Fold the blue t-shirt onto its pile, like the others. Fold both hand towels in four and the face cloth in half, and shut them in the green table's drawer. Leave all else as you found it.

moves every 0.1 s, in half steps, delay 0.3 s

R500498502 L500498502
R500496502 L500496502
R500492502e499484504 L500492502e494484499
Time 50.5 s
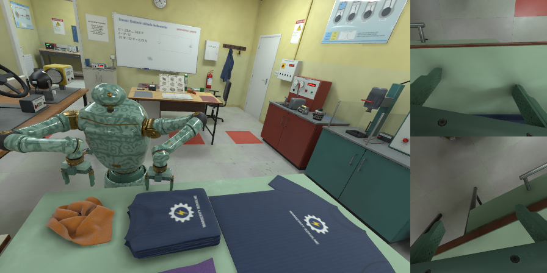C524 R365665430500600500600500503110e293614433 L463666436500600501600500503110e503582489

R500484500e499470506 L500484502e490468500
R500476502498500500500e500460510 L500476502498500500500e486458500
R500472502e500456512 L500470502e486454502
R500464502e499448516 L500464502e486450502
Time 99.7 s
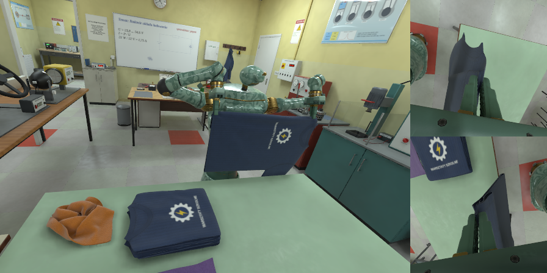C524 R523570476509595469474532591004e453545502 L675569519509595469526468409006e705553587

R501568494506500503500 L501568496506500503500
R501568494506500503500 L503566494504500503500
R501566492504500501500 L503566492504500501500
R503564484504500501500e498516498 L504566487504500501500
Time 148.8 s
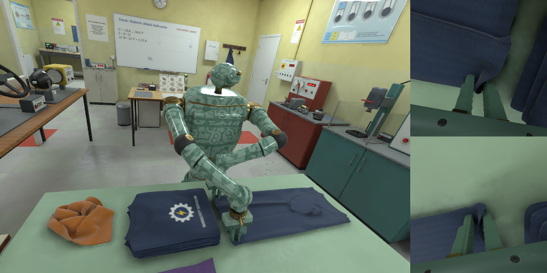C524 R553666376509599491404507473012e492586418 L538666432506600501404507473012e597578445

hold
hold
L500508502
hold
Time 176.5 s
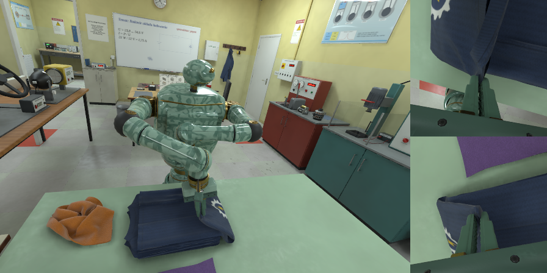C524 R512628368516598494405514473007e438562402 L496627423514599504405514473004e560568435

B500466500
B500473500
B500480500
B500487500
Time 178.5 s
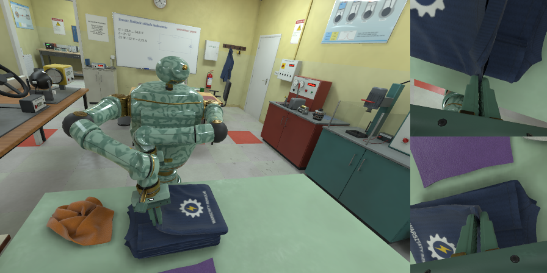C524 R478633359522597495406520473007e402566393 L462632413519598506406520473004e522569426

R471532491501502492500 L473532493501500494500
R473534493501500492500 L474532496501500494500
R477532494501500492500 L474532496501500494500
R481526495501500494500 L479526494499502494500e466546510
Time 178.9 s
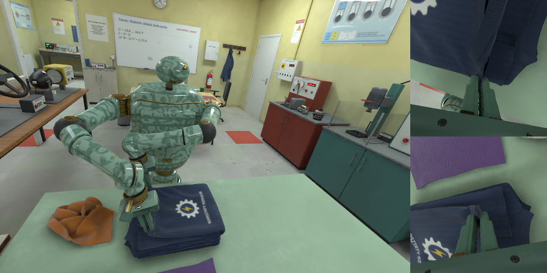C524 R472639357528596497407527474007e395571393 L456638411526596508407527474004e510572426

R487520496501500496500 L486520498501500496500e480564513
R494510499 L494512501e492546509
R498502500
hold
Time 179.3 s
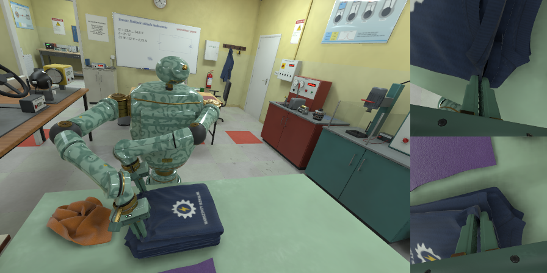C524 R466646356533594498409532474007e389577394 L451645409530595508409532474004e501578428

hold
hold
R500500502500500500522 L500500502500500500526
hold
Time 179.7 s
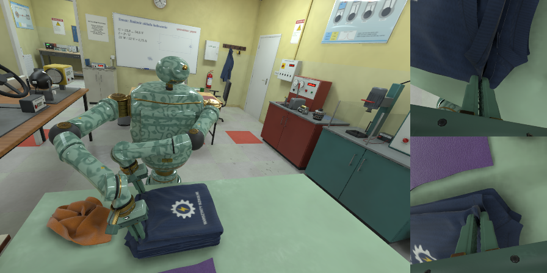C524 R466647355534594499409533474007e389578394 L450647409531595509409532474004e500583429

hold
hold
hold
hold
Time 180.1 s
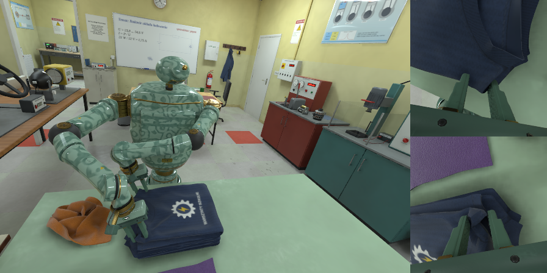C524 R466647355534594499409533474029e388578394 L450647409531595509409532474030e500584429

hold
R489502496499500508500 L489502496497500506500
R475504494495500515500 L475504494496500513500
R457502489494500523500 L457502489494500523500
R447496487493500527500 L450496485491500529500
R457482489492500525500 L457482489491500527500e513500498
R475466494492500521500 L475468494494500521500
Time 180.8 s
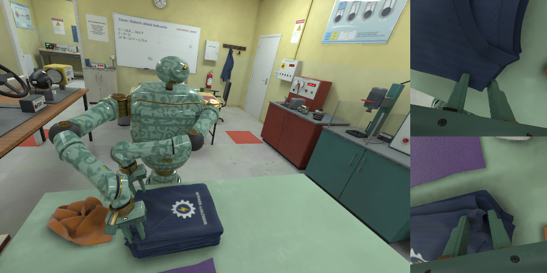C524 R462648354527596497407526474029e389576394 L447647408525597507407526474030e500585430

R490452498495500515500 L488454498496500513500
R496444501498500512500 L496444499496500510500
R502442502499500508500 L502442502499500508500
R510446504 L510446504
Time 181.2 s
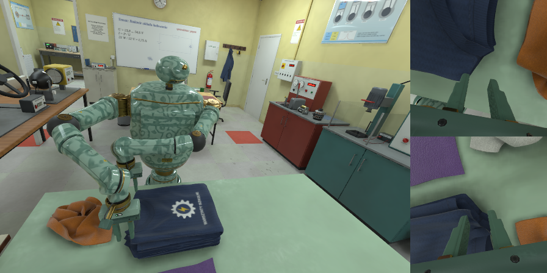C524 R454643352511599492404508473029e390570394 L439643406508600502404508473030e502585429

R517448507499500504500 L517448507499500504500
R523448508499500504500 L523450508
R531450511499500504500 L531452509499500504500
R534454512499500504500 L533454510
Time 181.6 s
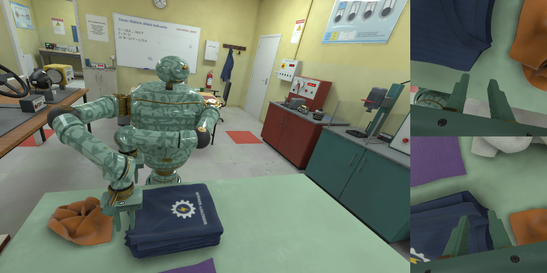C524 R455632352507599491404504473029e391562394 L440631406503600501404503473030e507580428

R531462509 L531462509500500502500
R523472508500500502500 L523474508
R513486504 L513486504
hold
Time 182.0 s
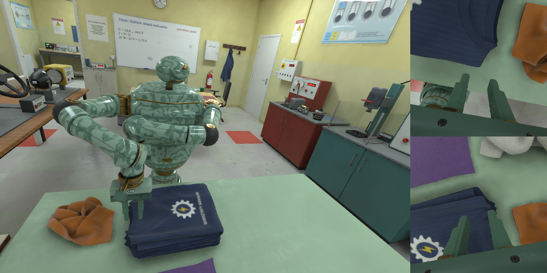C524 R462622354504599490404501473029e397556394 L446621408501600500404501473030e515574426

hold
hold
R487500504500500500503 L515496507500494500500
R472502507502500500505 L533494510500488502503
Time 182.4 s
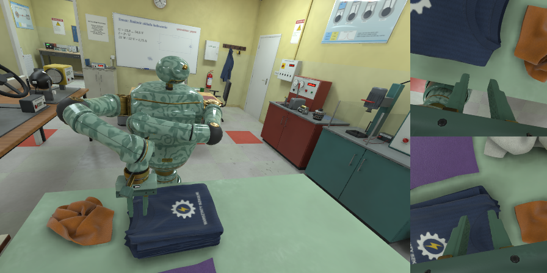C524 R464619355503599490404500473029e400554394 L449619409500600500404500473030e518573426

R458504511 L554490515500482502500
R449506514504500501503 L568488518500478500503e566510507
R447510513 L576488521500476498500
R447514513504500503503 L577488521500476498503
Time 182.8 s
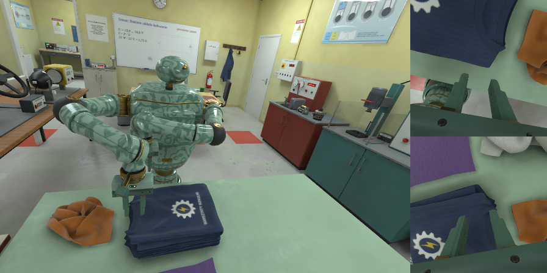C524 R460620356503600491404500473034e397554394 L453618410500600500406499467033e522573426

R451516512504500503500 L578488519500476500500
R455516513504500501503 L578488519502474500500
R460518511504500501500 L578488517502474498500
R461520512504500501503 L576488517502474498505
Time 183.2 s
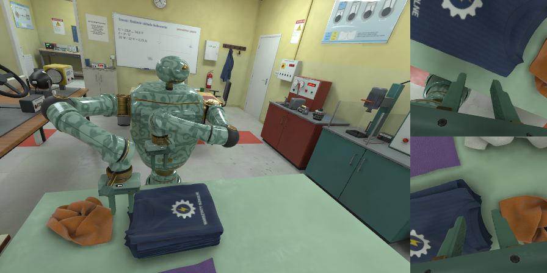C524 R449622358502600493404500473040e387554396 L469615414500600499413499451039e537574428

R466520510 L576490517500476498500
R470522511504500503500 L578490517500476498500
R474524510 L580488518502472498500
R478526508502500502500 L580488516502468500504
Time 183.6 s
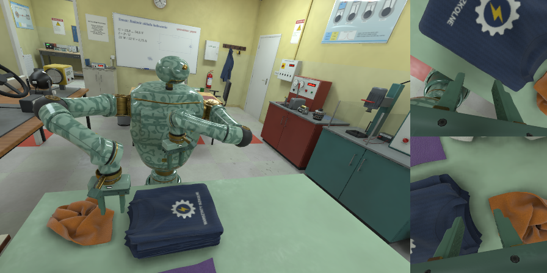C524 R441627361502600495404501473046e379556397 L485613418499600500423499436044e552575434

R480528509502500502500 L581490514500466500500e564506552
R480532511502500502500 L580490516500466498503e560506553
R482536509502500502500 L581490514500466498500
R484538509502500502500 L581488514500466498500
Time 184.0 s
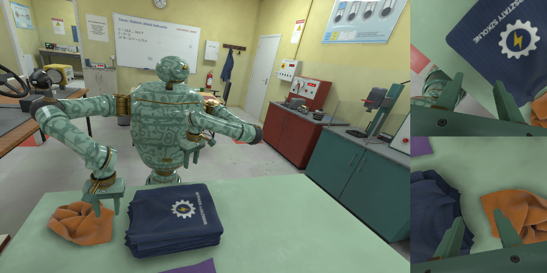C524 R436632362500600497404500473046e375559398 L502611421499600500438499421048e567575443

R486540508502500502500 L581490514502466500500
R486542508502500502500 L579490514502466500504
R491544505 L575490511500466498500
R493544503500500502500 L570488508500466498500
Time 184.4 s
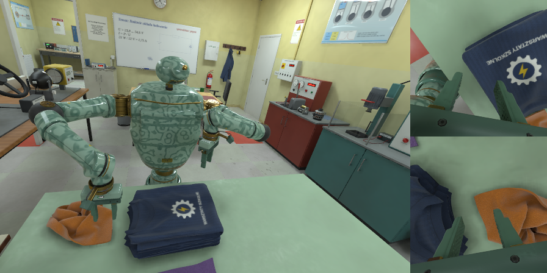C524 R432641365498600499404498473046e373563399 L521609424499600500463499407051e582575459

R498546502 L566486507500466498500
R500548502 L564486507500466500500
R500550502 L560488506500466500500
R500550500e513522496 L556490507500466498500
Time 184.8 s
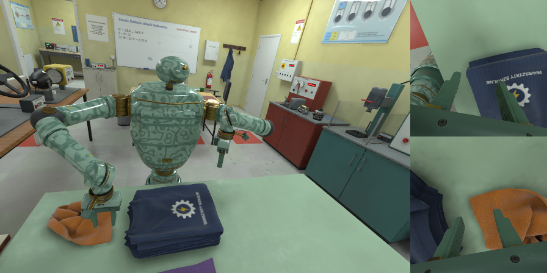C524 R430649365497600499404497472046e373567398 L535607426500600500484500401055e588574468

R500548500500500500500 L548492506500466498500
R500544500 L539496507500466500500
R500534500 L527500509500472500500
R500522500 L515500507500480498500
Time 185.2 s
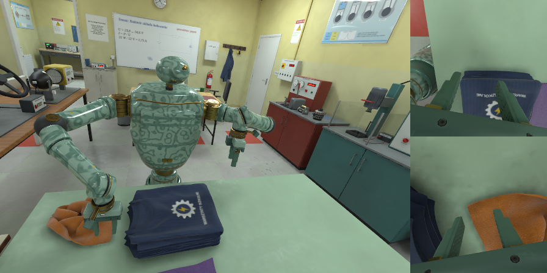C524 R430660365497600499404497472046e375572398 L547604427500600500509500400055e592572478

R500510502 L508498503
hold
L500500502500500500500
hold
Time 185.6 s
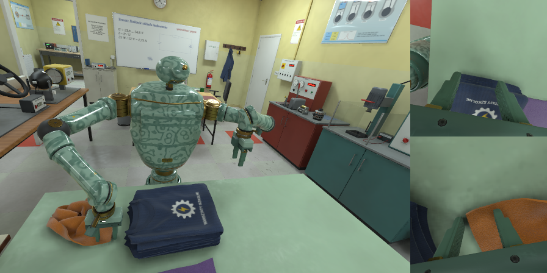C524 R430666365497600499404497473046e377576397 L552604428500600500527500404055e594572483

hold
R498504502500500500495
R496504499500500500489
hold
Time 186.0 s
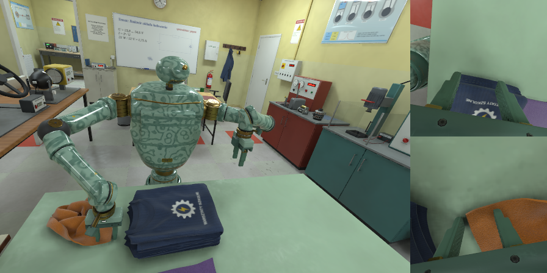C524 R430666365497600499404496473046e378577397 L552604428500600500527500404055e594572483

R496504501502500498492
hold
R494504501500500500495
R494504501500500500500
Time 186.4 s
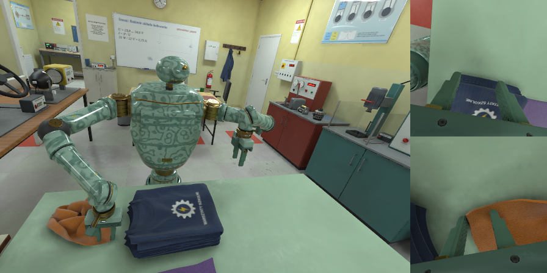C524 R430666365496600499404496473028e378576397 L552604429500600500527500404055e594572483

R494504501500500500494
R494504499
R494504499500500500494
hold
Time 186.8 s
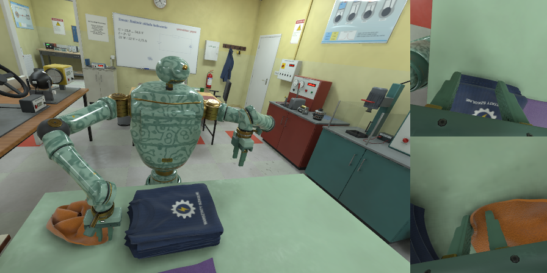C524 R429666365496600499404496473016e377576397 L552604429500600500527500404055e594572483

R496504501502500498497
R494504501
R494506501500500500500
R494506501
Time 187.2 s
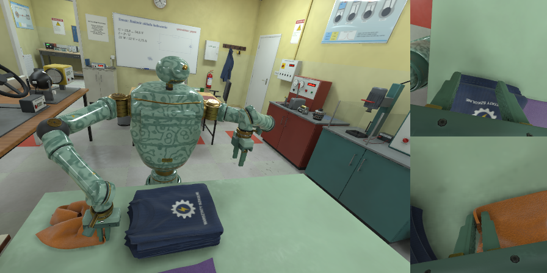C524 R429666365496600499404496473006e376576397 L552604429500600500527500404055e594572483

R494504501
hold
hold
hold
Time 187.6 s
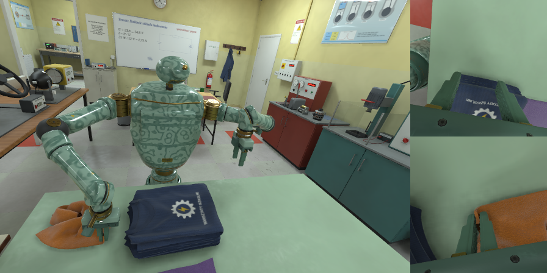C524 R428666364497600499404497472006e376576398 L552604429500600500527500404055e594572483

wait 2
R491486503502502500500
R487462506502506498500
R485434507501508496495
R484416511501510496500
R482414513501514496500
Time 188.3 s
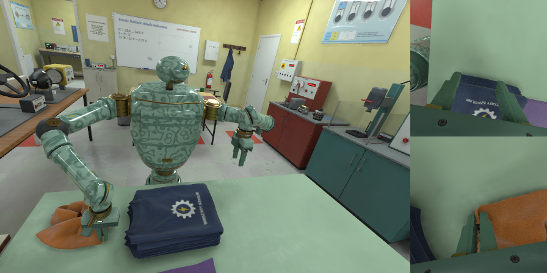C524 R427665365497600499404497473005e375576398 L552604428500600500527500404055e594572483

R480420513501518496500
R476424512498526498500
R473428514498532498500
R471432515498534498500
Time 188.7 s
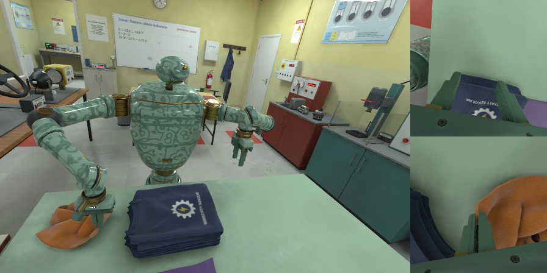C524 R424650366500600499402499480003e367568401 L552604428500600500527500404055e594572483

R469436515498536498500
R469438515498536498500
R471440515498536498500
R473442516498534498500
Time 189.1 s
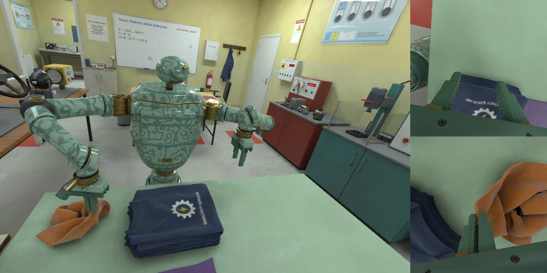C524 R418635369502600497400502501003e358562407 L552604428500600500527500404055e594572483

R475444516496534497500
R479446515496534497500e480480523 Le500498500
R485446514498536498500
R492446513499536496500
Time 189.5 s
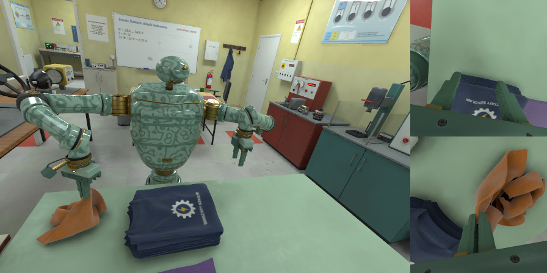C524 R412622372503600495404504526003e351558413 L552604428500600500527500404055e594572483

R494448511497534495500 L500500500
R496450510495532493500
R496450510495532493500
R496452510495534493500
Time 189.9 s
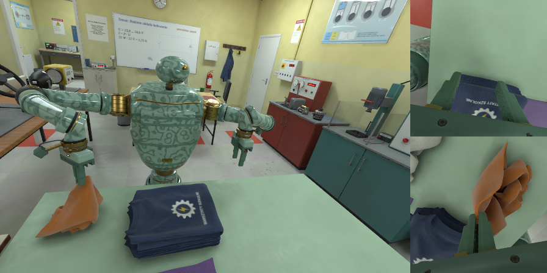C524 R409611375503600491414507550003e346555418 L552604428500600500527500404055e594572483

R498452510495534493500
R498454510495534491500
R497454508495534491500
R497456508495534493500
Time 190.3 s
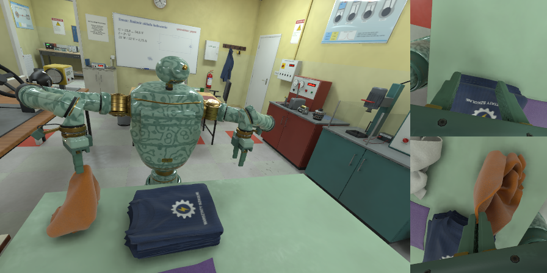C524 R408601377505599486428513568003e344553421 L552604428500600500527500404055e594572483

R499456508495532493500
R499458508495532493500
R499460506495532493500
R499470504497528493500
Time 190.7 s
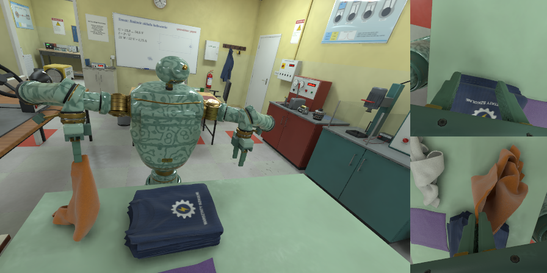C524 R408591378507598481448520583003e343552423 L552604428500600500527500404055e594572483

R499478504497520495500
R500488502498510498500
hold
hold
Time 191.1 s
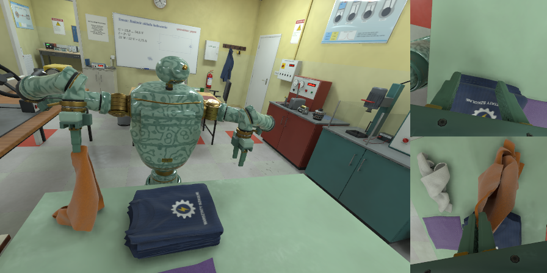C524 R408583379507597476469525592003e342550424 L552604428500600500527500404055e594572483

hold
R500498502
R500494502 L500494502
R500486502e500490502 L500486502e498492500
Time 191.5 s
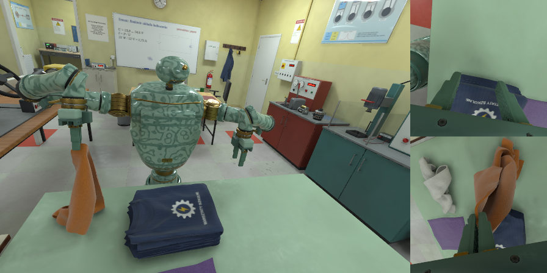C524 R408582379507597475473526593003e342549424 L552604428500600500527500404055e594572483

R500478502e500484502 L500480502e497482504
R500472502e500478502 L500474502e495472505
R499468504498502500500e502472502 L500466502e495464505
R500460502e501466504 L500460502e495458505
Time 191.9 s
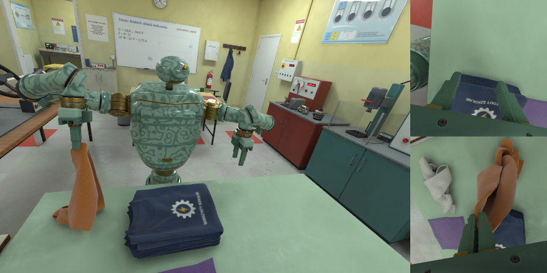C524 R408581379507597475473526593003e343549424 L552603428500600500527500404055e593572483

R500452502e503462505 L500454502e495454505
R500446500e504458503 L500446500e495450503
R500448502e504458503 L500446500e495450503
R500454502e504460503 L500454502e495454505
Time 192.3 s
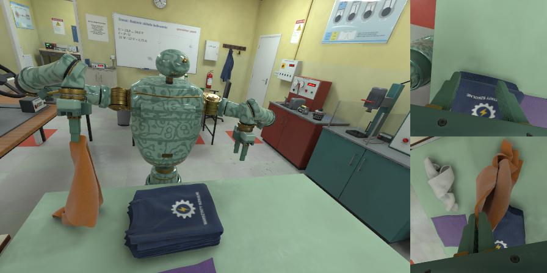C524 R408574380507596474474526593003e343543425 L552596429500600500527500404055e593564484

R500456500e503460505 L500458502e495456505
R500458500e501462504 L500460502e495460505
R500460500e501462504 L500458500e495458505
R500454502e501458504 L498454500e495452505
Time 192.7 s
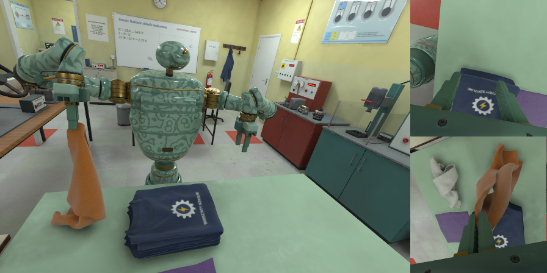C524 R408562380507596475474526593003e344531425 L552584429500600500527500404055e591551485

R500452502500500498500e501456504 L500452502e495450505
R500452502e501454504 L500454502e497452506
R500454500e504454503 L500454500e497452506
R500452500e504454503 L500454500e495452503
